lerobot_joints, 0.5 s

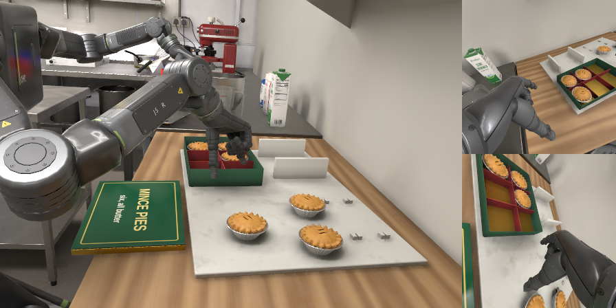R joints 49 47 -39 108 53 -76 -4, 519 -230 99, 17 -19 -97, 75 66 0, 66, tips 15 -8 124, 15 102 125, 6 43 74, -10 40 66, -21 39 60. L joints 66 69 -50 105 90 -64 32, 485 274 200, -7 -42 -91, -99 16 0, 72, tips 16 12 123, 16 -106 124, 6 -44 75, -10 -40 66, -22 -39 60. Torso joints 316. Base. Camera 333 -933 375, 24 91 -33, 97 -24 7
{"right_j1.pos": 48.5, "right_j2.pos": 46.9, "right_j3.pos": -38.6, "right_j4.pos": 108.0, "right_j5.pos": 53.3, "right_j6.pos": -75.8, "right_j7.pos": -3.7, "right_grip.pos": 69, "right_thumb_x.pos": 14.9, "right_thumb_y.pos": -8.5, "right_thumb_z.pos": 124.1, "right_index_x.pos": 14.8, "right_index_y.pos": 101.6, "right_index_z.pos": 125.0, "right_middle_x.pos": 6.0, "right_middle_y.pos": 43.4, "right_middle_z.pos": 74.2, "right_ring_x.pos": -9.5, "right_ring_y.pos": 40.0, "right_ring_z.pos": 65.9, "right_little_x.pos": -21.0, "right_little_y.pos": 39.1, "right_little_z.pos": 59.5, "left_j1.pos": 66.0, "left_j2.pos": 68.8, "left_j3.pos": -50.0, "left_j4.pos": 105.1, "left_j5.pos": 89.9, "left_j6.pos": -64.4, "left_j7.pos": 31.6, "left_grip.pos": 75, "left_thumb_x.pos": 15.5, "left_thumb_y.pos": 12.0, "left_thumb_z.pos": 123.1, "left_index_x.pos": 15.7, "left_index_y.pos": -105.5, "left_index_z.pos": 123.7, "left_middle_x.pos": 6.0, "left_middle_y.pos": -43.9, "left_middle_z.pos": 74.7, "left_ring_x.pos": -9.8, "left_ring_y.pos": -40.1, "left_ring_z.pos": 66.5, "left_little_x.pos": -21.6, "left_little_y.pos": -39.3, "left_little_z.pos": 59.7, "t1.pos": 316.4, "forward.pos": 0.0, "left.pos": 0.0, "turn_left.pos": 0.0}

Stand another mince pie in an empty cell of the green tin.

{"right_j1.pos": 42.0, "right_j2.pos": 59.2, "right_j3.pos": -33.0, "right_j4.pos": 103.7, "right_j5.pos": 61.0, "right_j6.pos": -65.6, "right_j7.pos": -17.5, "right_grip.pos": 68, "right_thumb_x.pos": 15.0, "right_thumb_y.pos": -8.3, "right_thumb_z.pos": 124.1, "right_index_x.pos": 14.8, "right_index_y.pos": 101.6, "right_index_z.pos": 125.2, "right_middle_x.pos": 6.1, "right_middle_y.pos": 43.5, "right_middle_z.pos": 73.6, "right_ring_x.pos": -9.6, "right_ring_y.pos": 40.0, "right_ring_z.pos": 65.8, "right_little_x.pos": -21.2, "right_little_y.pos": 39.1, "right_little_z.pos": 59.4, "left_j1.pos": 66.0, "left_j2.pos": 68.8, "left_j3.pos": -50.0, "left_j4.pos": 105.1, "left_j5.pos": 89.9, "left_j6.pos": -64.5, "left_j7.pos": 31.6, "left_grip.pos": 74, "left_thumb_x.pos": 15.4, "left_thumb_y.pos": 12.1, "left_thumb_z.pos": 122.6, "left_index_x.pos": 15.9, "left_index_y.pos": -105.6, "left_index_z.pos": 123.7, "left_middle_x.pos": 6.0, "left_middle_y.pos": -43.9, "left_middle_z.pos": 74.6, "left_ring_x.pos": -10.0, "left_ring_y.pos": -40.0, "left_ring_z.pos": 66.8, "left_little_x.pos": -21.4, "left_little_y.pos": -39.3, "left_little_z.pos": 59.6, "t1.pos": 316.4, "forward.pos": -0.1, "left.pos": -0.1, "turn_left.pos": 0.0}
